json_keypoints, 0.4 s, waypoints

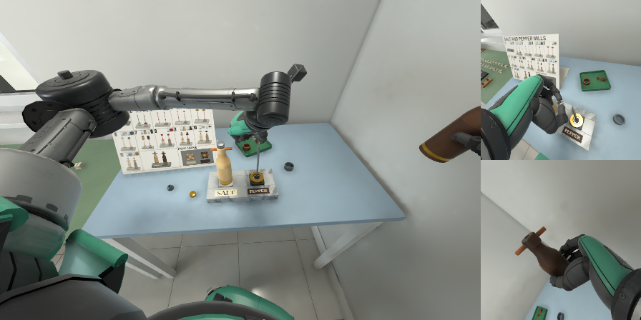R 488 -267 351, 70 70 -14, 71 -70 0, 47, tips 15 14 124, 21 75 125, 4 75 126, -12 73 122, -28 90 109. L 483 140 242, 35 -14 -93, -37 -93 1, 3, tips 17 -34 106, 18 -58 108, 7 -45 63, -10 -43 56, -22 -42 51. Base. Head 21 40. Camera 115 32 529, 66 28 -70, 36 -93 -3
{"right": {"points": [404.2, -351.5, 368.4, 464.1, -243.6, 351.3, 511.4, -290.4, 351.3], "thumb": [14.6, 13.7, 124.4], "index": [20.9, 75.2, 125.5], "middle": [4.3, 75.3, 125.7], "ring": [-12.5, 73.1, 122.0], "little": [-27.9, 90.1, 109.0]}, "left": {"points": [441.4, 156.7, 353.2, 479.2, 129.0, 242.1, 487.5, 150.2, 242.0], "thumb": [17.4, -33.7, 105.8], "index": [18.5, -58.5, 108.3], "middle": [6.5, -44.5, 62.8], "ring": [-10.2, -43.3, 55.8], "little": [-22.2, -42.2, 50.6]}, "base": [0.0, 0.0, 0.000], "head": [0.373, 0.702]}

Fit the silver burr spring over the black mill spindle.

{"right": {"points": [402.1, -352.7, 369.1, 467.2, -250.0, 352.2, 504.0, -286.4, 352.3], "thumb": [16.0, 32.0, 121.7], "index": [20.5, 64.4, 123.6], "middle": [4.1, 70.7, 124.0], "ring": [-12.3, 71.2, 121.8], "little": [-27.8, 90.2, 109.0]}, "left": {"points": [439.5, 155.6, 354.3, 478.0, 129.2, 243.3, 485.3, 147.8, 243.2], "thumb": [18.3, -38.0, 103.3], "index": [19.6, -52.4, 105.1], "middle": [6.5, -44.6, 62.7], "ring": [-10.3, -43.5, 55.6], "little": [-21.8, -42.2, 50.5]}, "base": [-0.4, -0.2, 0.000], "head": [0.372, 0.701]}
